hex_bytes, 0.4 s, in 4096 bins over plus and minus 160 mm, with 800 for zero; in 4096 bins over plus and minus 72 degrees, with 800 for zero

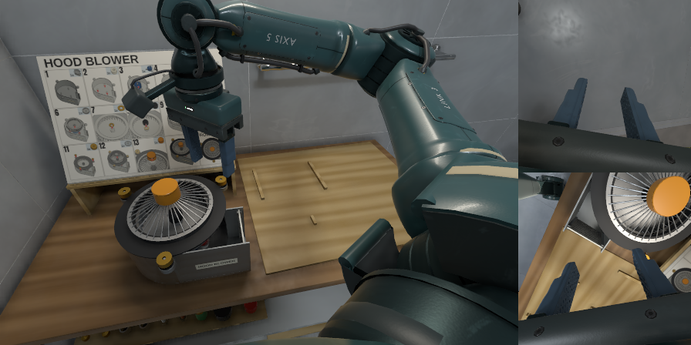R -82 243 321, 0 100 2, -83 -1 55, 64. L -179 918 -457, 34 90 -27, 2 -29 -96, 41. Base. Head -40 40. Camera 1314, 0 64 77, 100 0 0

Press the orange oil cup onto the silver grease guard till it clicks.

7976F978F8008008006C2800800800800800800A09800800800800800
